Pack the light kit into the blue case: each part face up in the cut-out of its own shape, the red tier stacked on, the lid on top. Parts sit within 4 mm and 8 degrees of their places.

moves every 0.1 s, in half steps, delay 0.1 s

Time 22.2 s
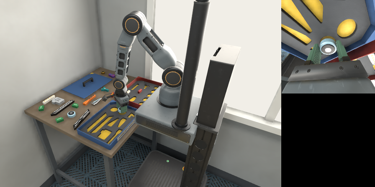C534 R473690484500600500450500587046e491557480

R500516500
R500514500
R500510500
R500506500
hold
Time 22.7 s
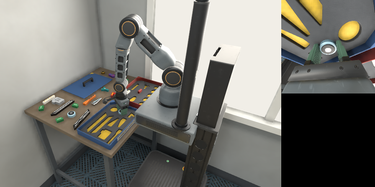C534 R473693484500600500450500587046e488560481

hold
R500500500500500500510
R500500500500500500508
hold
hold
R500498500
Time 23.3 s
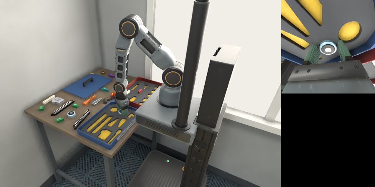C534 R473693484500600500450500587054e488560481

R500488500
R500476502
R491460505500498500500
R477452511500496500494
R458464520500492500500
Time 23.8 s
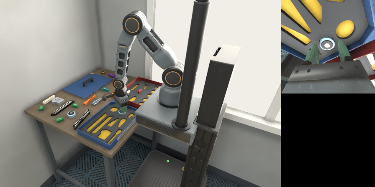C534 R469684486500600500448500585054e495554480

R438482531500486500500
R413494543500482500500
R400498549500480500500
R394500551500478500500
R392500552500478500500
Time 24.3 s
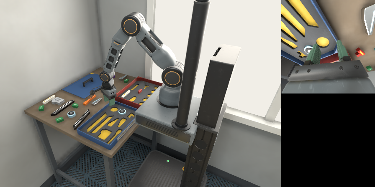C534 R447683497500600500434500575048e489560485

R400504549500478500500
R413510543500480502500
R434518532500486502500
R455522523500492502500
R475516512502494500500
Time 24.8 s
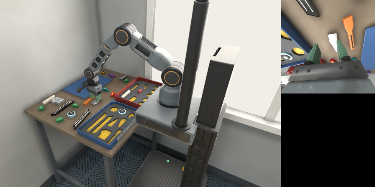C534 R425687509500600500423501564048e480574490

R490508503
R498502500500500502500
hold
hold
hold
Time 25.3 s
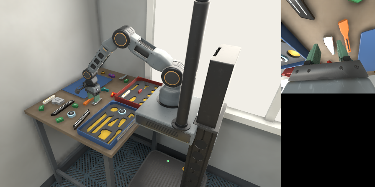C534 R424687509500600500423500563048e479575490

hold
R500506502
R499516504
R498528502
R500534500
R500528500
R500518500500500500460
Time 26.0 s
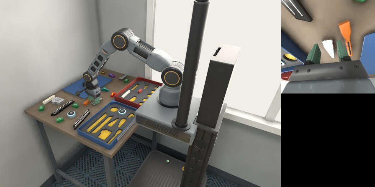C534 R424694509500600500423500563048e476580491

R500510500500500500460
R500502500500500500460
hold
hold
R500500500500500500461
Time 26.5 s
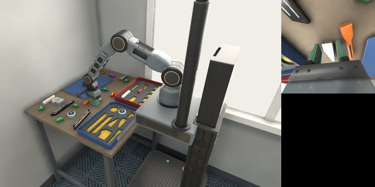C534 R424695509500600500423500563034e476581491

hold
hold
R500498500
R500488500
R502474500
R506452497500492500500
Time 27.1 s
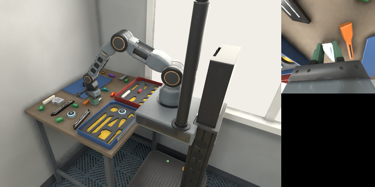C534 R424693509500600500423500563029e477579491

R509438493500482500500
R518444483500466500500
R529460478500450498500
R536480471500434498500
R542494466500422500500
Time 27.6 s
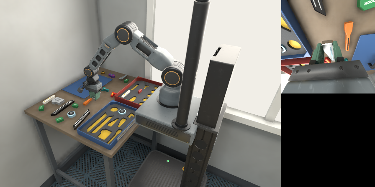C534 R430680504500600500404500528029e484567487

R545500463500418500500
R547500463500416500500
R547500463500416498500
R545500463500416498500
R545500463498416500500
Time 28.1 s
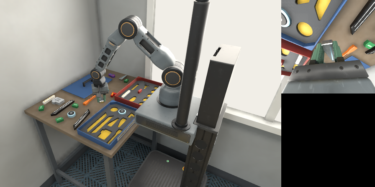C534 R442680494500600500410500457029e489560482

R547498463498416500500
R547498463500416500500
R545500463500416500500
R545500463500416500500
R547500463500416500500
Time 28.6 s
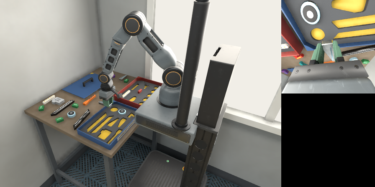C534 R455680484500600500470500405029e494554477

R547500463500416498500
R545500463500416498500
R545500463500416500500
R547500463500416500500
R544502466500422500500
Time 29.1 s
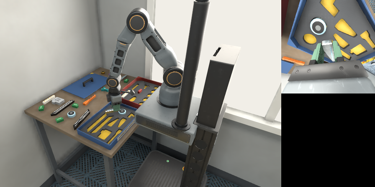C534 R469680472500600500556500417029e498550471

R538504470500432500500
R529514478500448500500
R520520483498464500500
R511514490498480498500
R504506497500492500500
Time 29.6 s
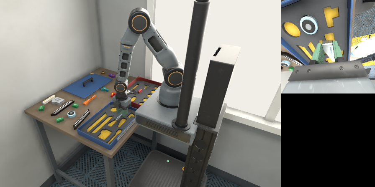C534 R476683466500600500586500448029e497551467

hold
hold
hold
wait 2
R500504500
R500512500
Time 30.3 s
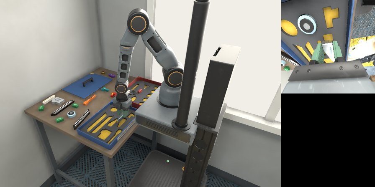C534 R476684466500600500586500450029e496551467

R500522500
R500530500
R500528500
R500522500
R500518500
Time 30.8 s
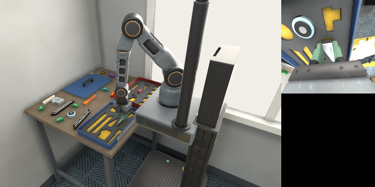C534 R476691466500600500586500450029e490557467

R500514500
R500508500
R500504500
R500502500
hold
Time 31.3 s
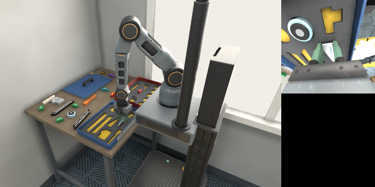C534 R476693466500600500586500450029e488559467

hold
R500500500500500500510
R500500500500500500508
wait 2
R500498500
R500488500
